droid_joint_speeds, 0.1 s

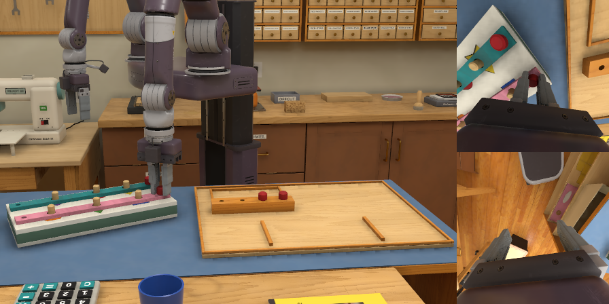R joints -12 9 42 115 0 14 12, 324 -132 167, 0 0 -100, 0 100 0, 94. L joints 35 32 45 94 1 8 -1, 325 373 64, 0 0 -100, -57 82 0, 21. Torso joints 852. Base. Camera 925 1455 501, -57 -77 -27, -80 59 0

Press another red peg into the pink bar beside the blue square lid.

[0.00, 0.00, 0.00, 0.00, 0.00, 0.00, 0.01, 0.00, 0.00, 0.01, 0.00, -0.01, 0.01, 0.01, -0.01, 0.61, 0.000, 0.000, 0.000, 0.00]
